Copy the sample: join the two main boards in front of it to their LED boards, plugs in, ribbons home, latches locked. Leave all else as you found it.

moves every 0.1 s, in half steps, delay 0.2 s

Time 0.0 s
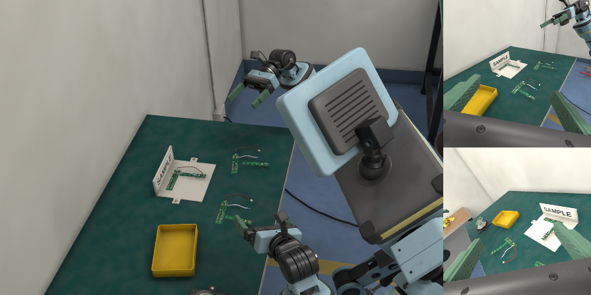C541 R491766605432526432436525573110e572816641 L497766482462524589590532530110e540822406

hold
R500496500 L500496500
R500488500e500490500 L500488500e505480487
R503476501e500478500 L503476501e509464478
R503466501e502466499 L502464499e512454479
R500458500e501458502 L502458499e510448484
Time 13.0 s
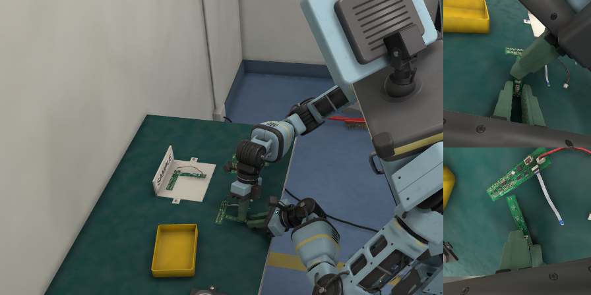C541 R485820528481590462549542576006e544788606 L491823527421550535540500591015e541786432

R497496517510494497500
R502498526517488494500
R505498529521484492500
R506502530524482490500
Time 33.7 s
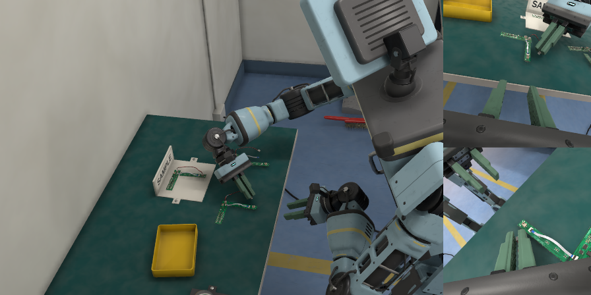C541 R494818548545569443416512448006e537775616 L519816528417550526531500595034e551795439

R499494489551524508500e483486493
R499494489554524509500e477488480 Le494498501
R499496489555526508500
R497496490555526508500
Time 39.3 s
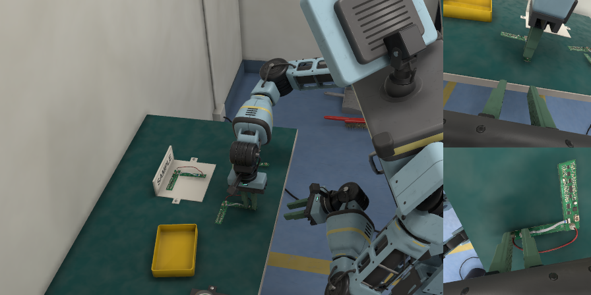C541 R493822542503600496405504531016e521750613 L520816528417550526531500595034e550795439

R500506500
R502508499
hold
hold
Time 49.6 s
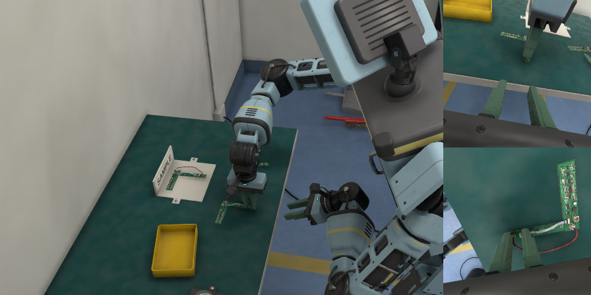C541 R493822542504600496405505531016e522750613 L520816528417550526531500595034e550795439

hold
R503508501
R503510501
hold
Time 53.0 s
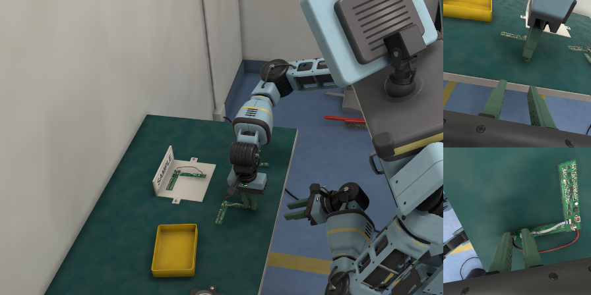C541 R493822541504600496405505531016e522750613 L520816528417550526531500595034e550795439

R504492498
R504496498
hold
hold
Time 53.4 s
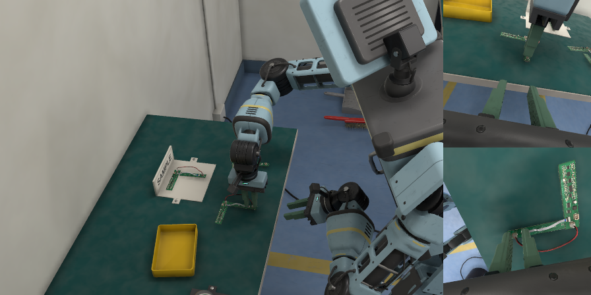C541 R494820541504600496405505531016e522750613 L519816528417550526531500595034e550795439

hold
R496504502
R495506503
R496508502
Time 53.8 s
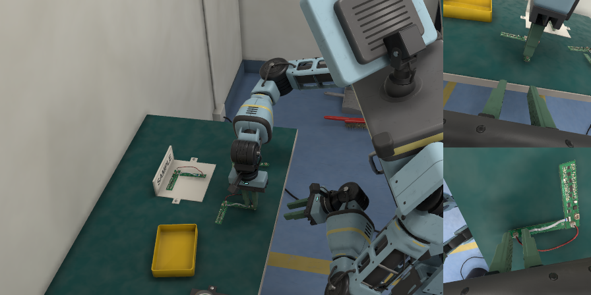C541 R494820541504600496405505531016e522750613 L520816528417550526531500595034e550795439

R498506501
R500506500
R500506500
R500506500
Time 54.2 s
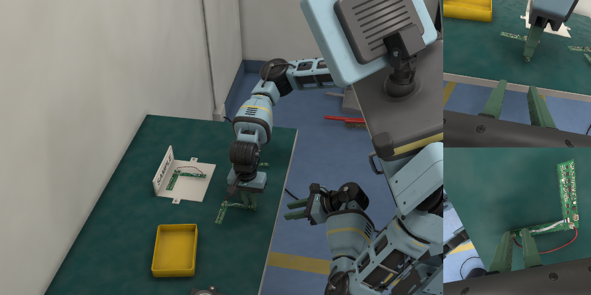C541 R493821542504600496405505531016e522750613 L520816528417550526531500595034e550795439

hold
R500504500
R502506499
hold
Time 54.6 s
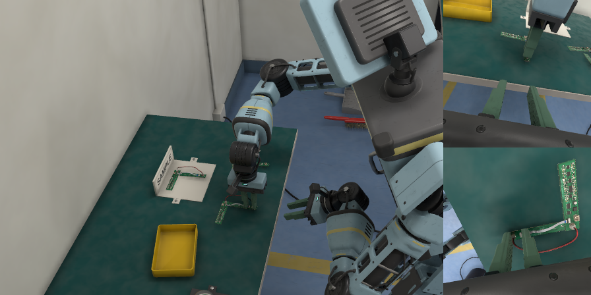C541 R493822542504600496405505531016e522750613 L520816528417550526531500595034e550795439

R502506499
R502508499
hold
R503508501
hold
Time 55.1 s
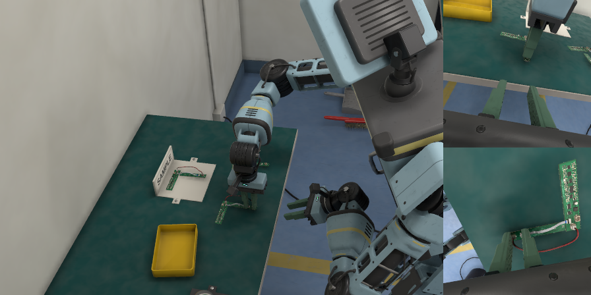C541 R493822541504600496405505531016e522751613 L520816528417550526531500595034e550795439

R503510501
hold
hold
R503512501
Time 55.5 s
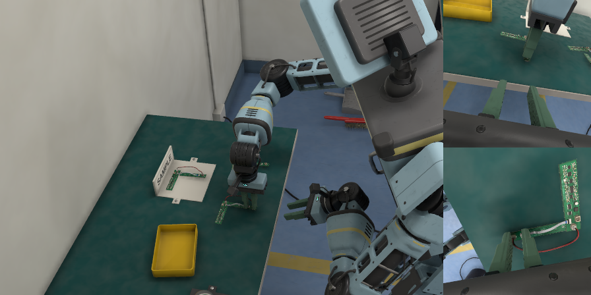C541 R493822542503600496405505531016e522751613 L520816528417550526531500595034e550795439

hold
R503514501
R503516501
hold
R504518503
hold
hold
R504520503
R504520503502500499500
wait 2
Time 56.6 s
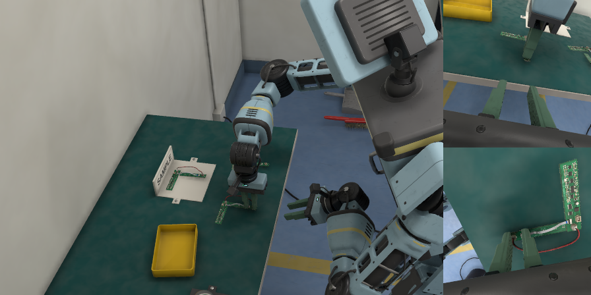C541 R493822541503600496405505531016e522751613 L520816528417550526531500595034e550795439

hold
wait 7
R501510502e497496499
R500500500
R500496500
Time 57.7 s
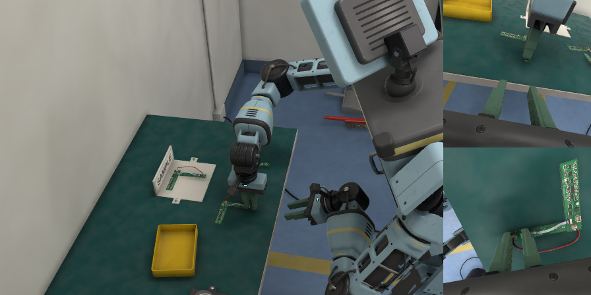C541 R493822542504600496405505531016e521750612 L520816528417550526531500595034e550795439

R500494500
R502490499
R504490498
hold
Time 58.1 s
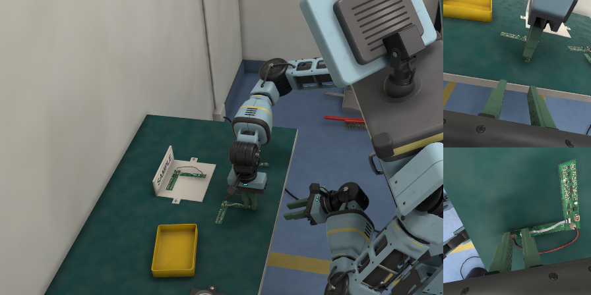C541 R493821541504600496405505531016e521749613 L519816528417550526531500595034e550795439

hold
hold
R498504501
R496506502
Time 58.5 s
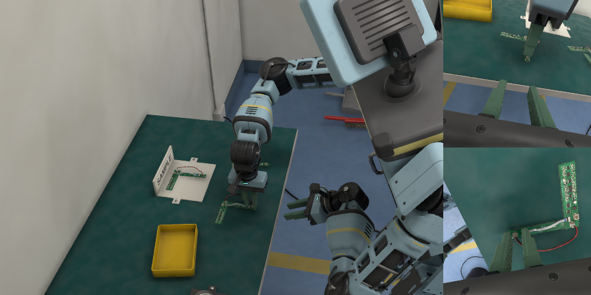C541 R494820541504600496405505531016e521749613 L519816528417550526531500595034e550795439

R496508502
R496508502
R498506501
R500504500
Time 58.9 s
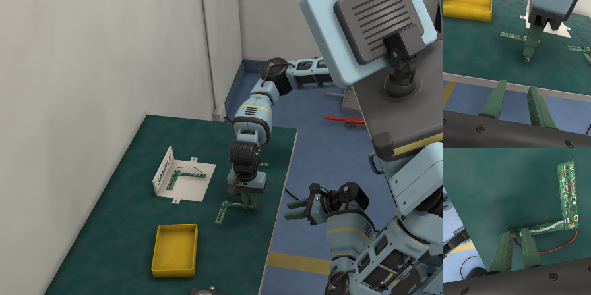C541 R493821542504600496405505531016e521749612 L520816528417550526531500595034e550795439

R502504499
R500504500
R500504500
hold
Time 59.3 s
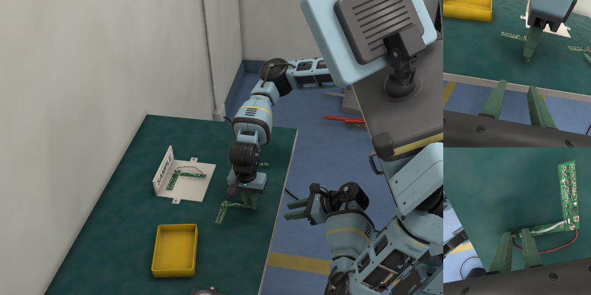C541 R493822542504600496405505531016e521750612 L520816528417550526531500595034e550795439

hold
hold
hold
R501504502
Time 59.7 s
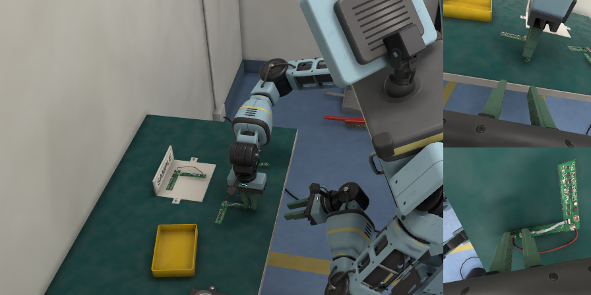C541 R493822542504600496405505531016e521750612 L520816528417550526531500595034e550795439

R501506502
hold
hold
R500506500
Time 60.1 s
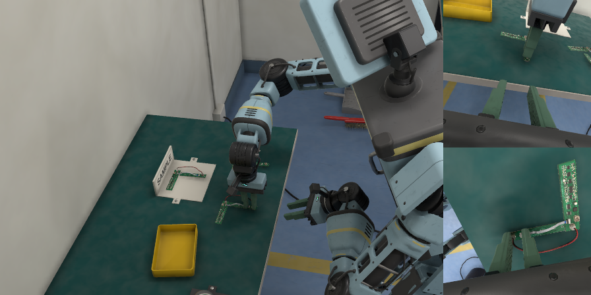C541 R493822542504600496405505531016e521750612 L520816528417550526531500595034e550795439

hold
hold
R501506502
hold
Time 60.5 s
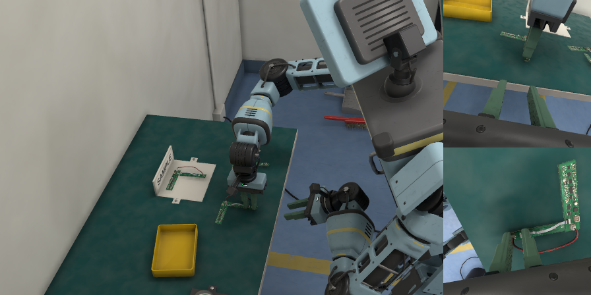C541 R493822542504600496405505531016e521750612 L520816528417550526531500595034e550795439

R503508501
hold
R503508501
R503510501
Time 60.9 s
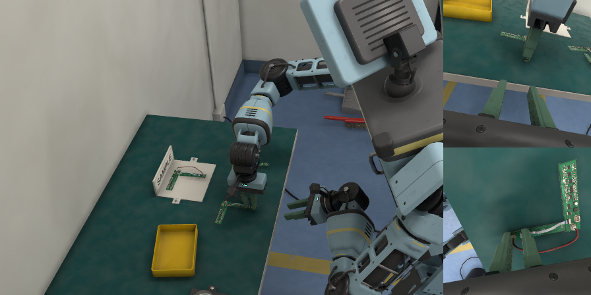C541 R493822542504600496405505531016e521750612 L520816528417550526531500595034e550795439

hold
hold
hold
R500506500
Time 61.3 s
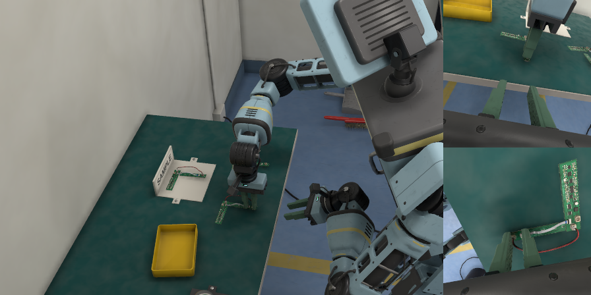C541 R493822542504600496405505531016e521750612 L520816528417550526531500595034e550795439

R500502500
R502498499
R502494499
R504490498
R504490498
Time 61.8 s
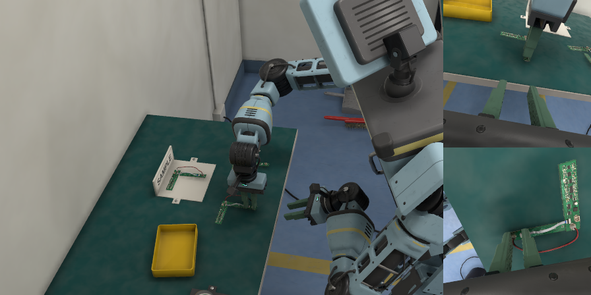C541 R493822541504600497405505531016e521750612 L520816528417550526531500595034e550795439

hold
hold
hold
R501486497
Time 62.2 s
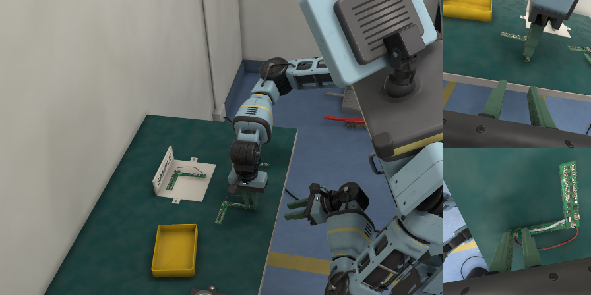C541 R494820541504600496405505531016e521749613 L520816528417550526531500595034e550795439

R504470494
R504452489499502498500 L499498498
R504444485497508499500 L494496496
R501456484495524498500 L480484486
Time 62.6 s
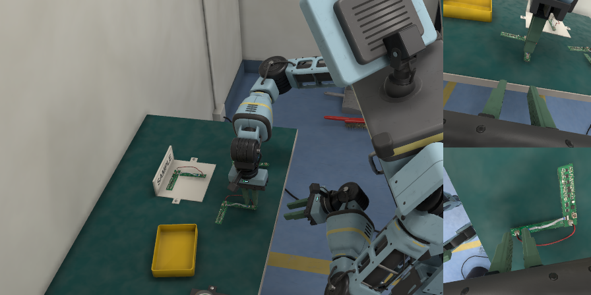C541 R494814540504600496405505532016e520747613 L520816528417550526531500595034e550795439

R498476483491540495500 L467472474501500497500
R494492483489552492500 L460464468
R492498484487560491500 L461466470
R494500483487562491500 L473478482
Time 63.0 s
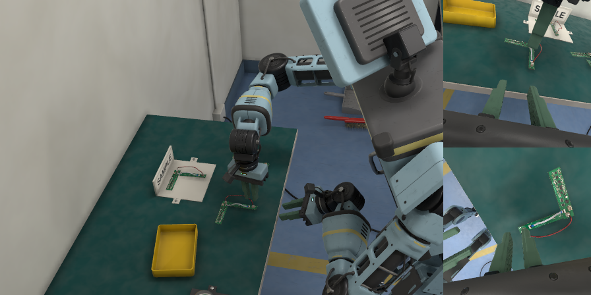C541 R494808536505599489417511555016e520746613 L514811524418550527531499595034e547791434

R494500483488562493500e508510512 L488490493
R492502484488562493500e508508512
R492502484485562492500
R494500483485562492500 L500498500
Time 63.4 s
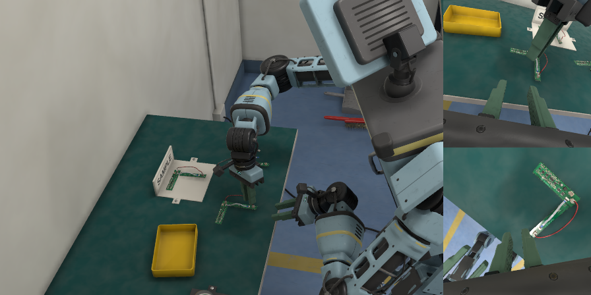C541 R493808533504597477451522584016e522748615 L510808521418550527531499595034e545789431

R494500483488562493500
R494500483488562493500
R494500483488562493500
R494500483487562491500
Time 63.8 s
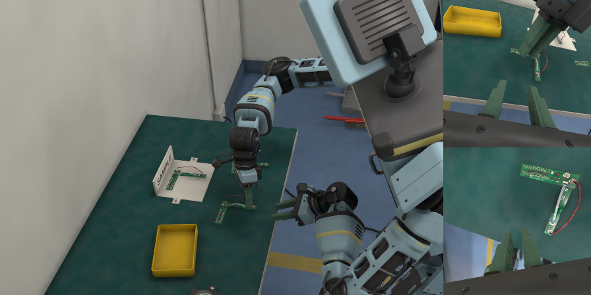C541 R491807529497594467495533594016e525752618 L510808521418550527531499595034e545789431

R492500484488560493484
R494502487488548495500
R496500491492534497500
R498500496496518497500
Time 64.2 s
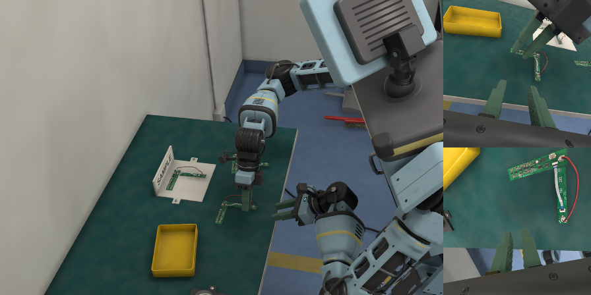C541 R490807526487591461535541584000e527756618 L510808521418550527531499595034e545789431

R499500498
hold
hold
hold
hold
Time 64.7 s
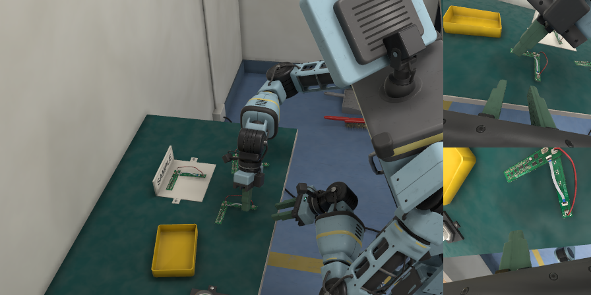C541 R489807525485591461542541581000e527757618 L510808521418550527531499595034e545789431

B500499500
B499496501
R500500500 B499492501
B498488502
B497484502
B496479503
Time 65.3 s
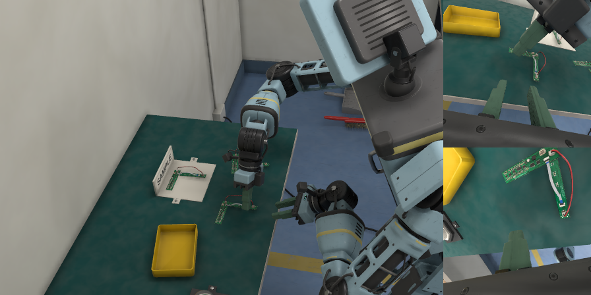C541 R490807528486591461542541581000e527757621 L510808524418550527530499595034e546789434

B496476503
B496473504
B496470504
B495467505
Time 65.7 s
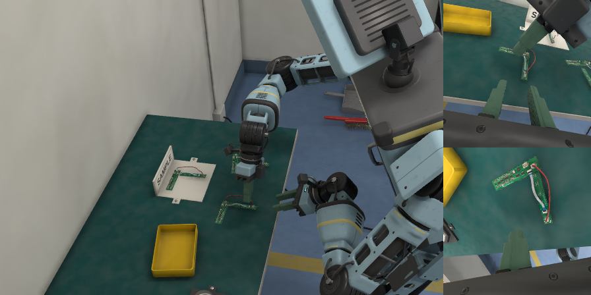C541 R491807537486591461541541581000e527757630 L512808533418550526529499596034e548789443

B494465505
B494464505
B494462506
B494462506
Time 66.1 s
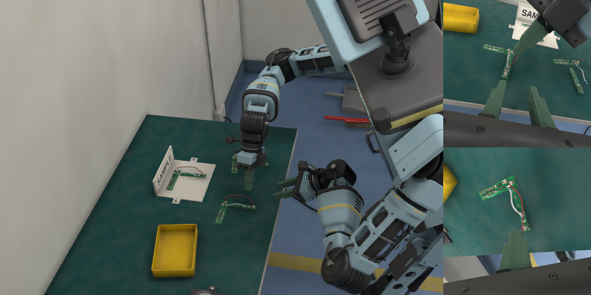C541 R493807550486591461540541582000e528757644 L514808546417550524528499596034e551789457

B494461506
B494461505
B494462505
B494463505
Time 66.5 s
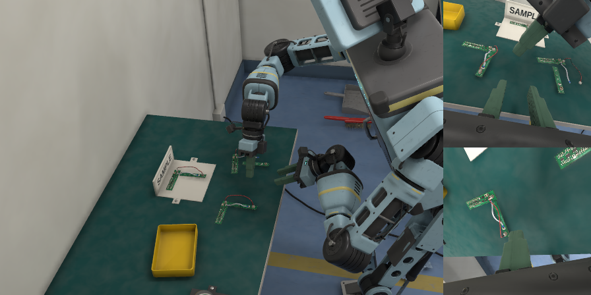C541 R494807565487591460538541583000e528757659 L515808561417550523526499596034e554789473

B494465505
B494467505
B495470505
B496473504
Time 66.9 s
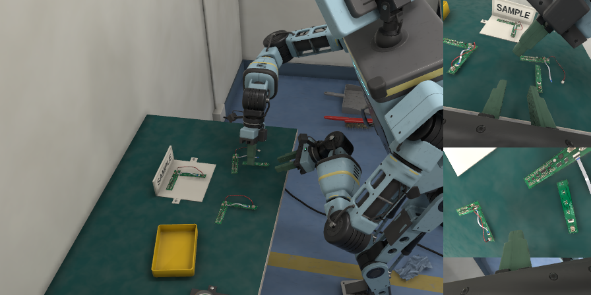C541 R496807578488591460537541583000e528757673 L517808575416550522525499597034e557789487

B496475503
B497479503
B497483503
B498487502
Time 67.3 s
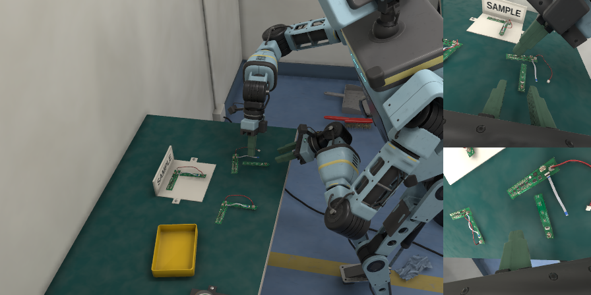C541 R497807588488591460536542584000e527757683 L517808585416550521524500597034e559789497

B499492501
B499496500
hold
hold
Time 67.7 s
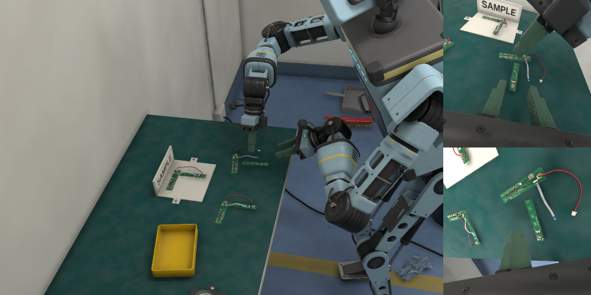C541 R497808592488591460536542584000e527757687 L518808589416550520523499597034e559789501

hold
hold
R500502500 L498502501
R502508499 L492512502
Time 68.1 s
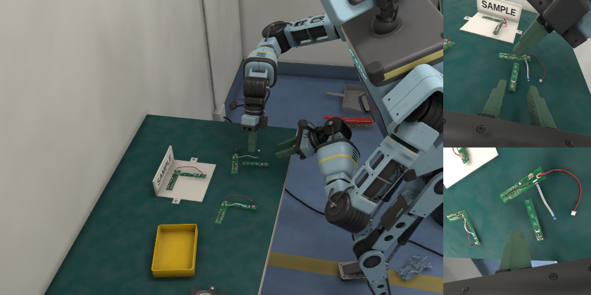C541 R497808591488591460536541584000e527757687 L518808589416550521523499597034e559789501

R504518498 L484526503
R505532497 L473542504500502500500
R505540497500502500500 L465554506
R505544497 L464554504498502501500
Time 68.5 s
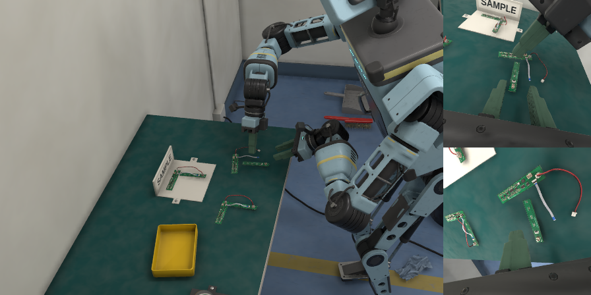C541 R498811591488591460536541584000e528759686 L514813589416550521524499597034e560789501

R507540496 L471544505
R506528499 L482530504
R502516499501502502500 L490516503
R500506500 L496506502
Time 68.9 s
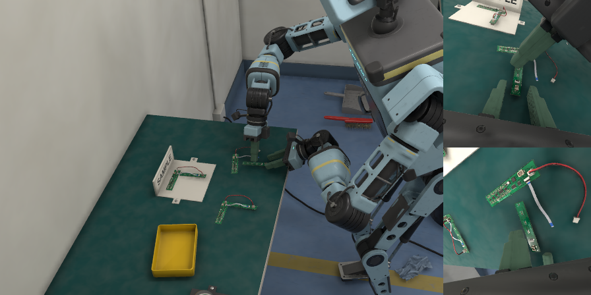C541 R499819590488591460536541583000e530763685 L508822590416550521524500597034e560790502

R500502500500500500500
hold
L500500500500500500466
hold
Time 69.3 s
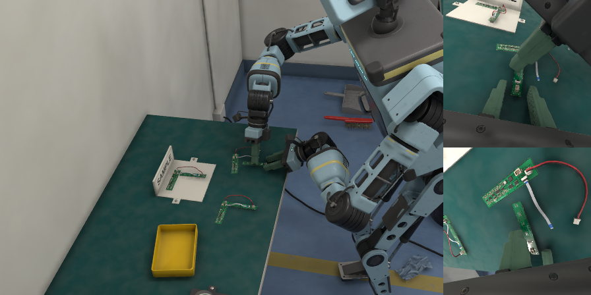C541 R499820590487591460537542583000e530763685 L507823590416550521525500597034e560790503

hold
hold
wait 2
R505506502
R509512505502498499500
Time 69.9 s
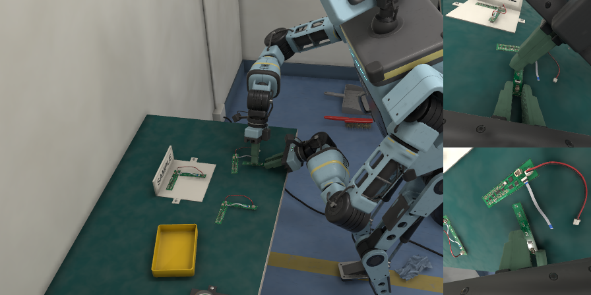C541 R499820590487591460537542583000e530763685 L507823590416550521525500597015e560790502

R508516503
R506512499
R508508498
R508502498
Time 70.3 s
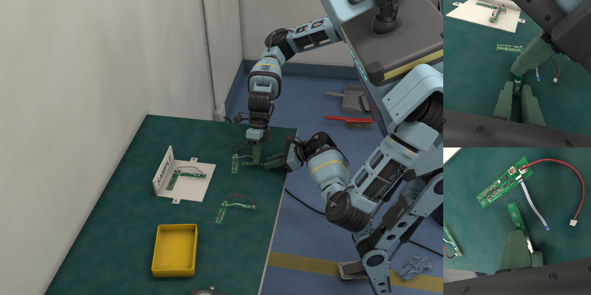C541 R500823591488591461536541584000e531764685 L507823590416550521525500597015e560790502

R510502497
R510502497
R508500498
R506498499
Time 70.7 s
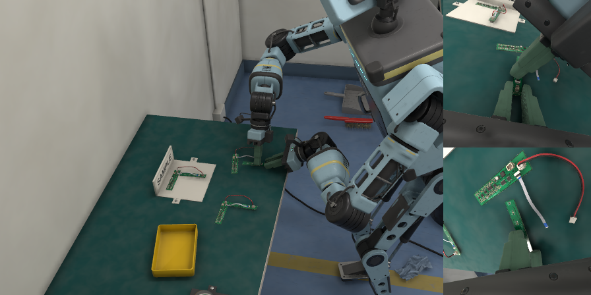C541 R501822591487591461536541584000e531765686 L508823590416550521525500597015e560790502

R505496497
R504492498
R504490498 L497502499
R505490497
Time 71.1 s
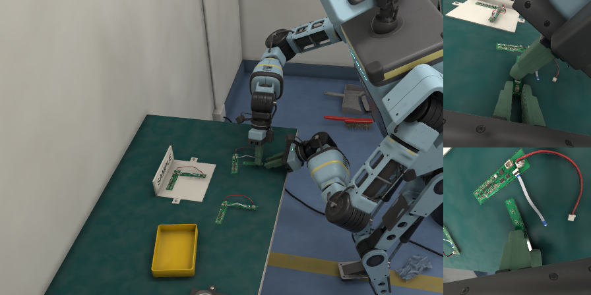C541 R502822591487591461536541584000e531765686 L508823591416550521525500597015e560790502

R505490496
R500492500500500500518
R496492502
R494492505502498499500
